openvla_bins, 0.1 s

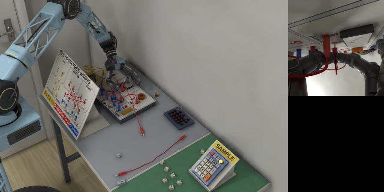R -122 -54 2037, 32 94 -12, 94 -30 16, 3, tips 0 -15 158, 30 95 177, 0 11 161, -30 94 176. Base. Camera 1358, 1 -76 -65

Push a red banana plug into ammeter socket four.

128 129 130 139 126 128 0 128 128 128 128 128 128 128 128 128 128 128 128 128 128 128
